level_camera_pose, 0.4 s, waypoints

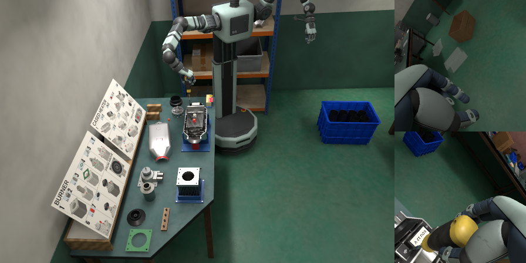R -121 946 1437, -5 100 2, 100 6 -5, 24, tips 12 19 105, 20 57 106, 5 54 105, -8 36 47. L 658 909 1779, 1 100 1, -8 -1 100, 5, tips 13 -26 104, 13 -52 106, 5 -36 63, -9 -34 56. Base. Camera 2060, -5 68 73, 100 7 0
R470737609495600502600506495024t500500500i500500500m500500500r500500500 L664727695501600501492499600005t500500500i500500500m500500500r500500500 B500500500

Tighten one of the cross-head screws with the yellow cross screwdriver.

R469736608495600506600506495009t503523493i498486496m500491496 L665727695501600501492499600005t500501501
